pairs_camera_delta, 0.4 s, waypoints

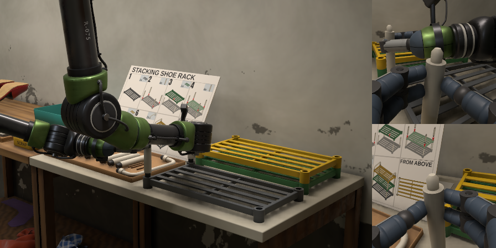R 12 25 1742, 23 -3 97, 97 3 -23, 14, tips 0 -15 143, 12 16 146, -12 16 146. L -115 56 1603, 96 -2 29, 29 21 -93, 13, tips 0 15 143, 12 -15 145, -12 -16 146. Base. Camera 541, 1 -97 -22

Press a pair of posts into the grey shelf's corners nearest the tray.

R: position x=+0 y=+11 z=+2 rotation rx=+0.0 ry=+0.0 rz=+0.0 grip=-13 thumb thumb_x=+0 thumb_y=+28 thumb_z=-15 index index_x=+0 index_y=-28 index_z=-15 middle middle_x=+0 middle_y=-28 middle_z=-14 | L: position x=+0 y=+11 z=+2 grip=-13 thumb thumb_x=+0 thumb_y=-28 thumb_z=-15 index index_x=+0 index_y=+27 index_z=-13 middle middle_x=+0 middle_y=+25 middle_z=-12 | base forward=+0 left=+0 turn_left=+0.0
